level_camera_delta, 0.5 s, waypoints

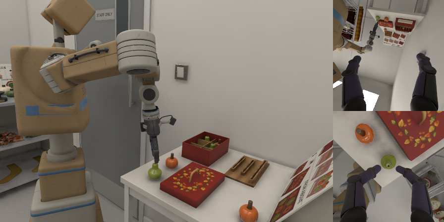R -21 363 734, 13 99 2, 19 0 -98, 34, tips 0 -26 146, 0 25 147. L -252 84 1296, 57 35 -74, 70 26 66, 126, tips 0 75 146, 0 -74 147. Base. Camera 450, 1 25 97, 100 -5 0

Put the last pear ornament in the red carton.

R500530500500500500483t500509500i500491500 L500500500500500500500 B500500500
